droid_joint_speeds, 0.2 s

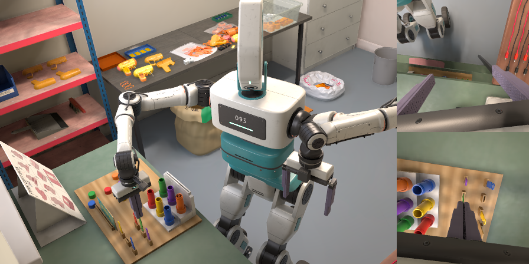R joints 100 34 -103 81 -81 84 -28, 539 -201 133, 0 0 -100, 96 -28 0, 2. L joints 9 119 14 128 -53 89 -141, 289 333 285, 0 0 -100, 0 100 0, 128. Torso joints 316. Base. Camera 1161 690 1259, -60 -53 -60, -61 79 -9

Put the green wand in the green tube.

[0.42, 0.24, 0.05, 0.39, 0.23, 0.31, 0.12, 1.00, -0.01, 0.01, 0.01, 0.00, 0.00, 0.00, 0.00, 0.00, 0.000, 0.000, 0.000, 0.00]
